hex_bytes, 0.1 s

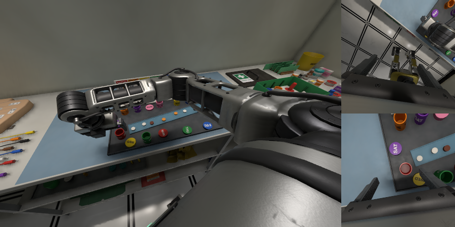R -246 379 269, -9 94 33, 96 0 26, 110. L -282 87 40, 0 100 0, 80 0 60, 110. Base. Head -37 46. Camera 460, 0 72 70, 100 0 0

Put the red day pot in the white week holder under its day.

81D8608428008008005D1800800800800800800000800800800800800
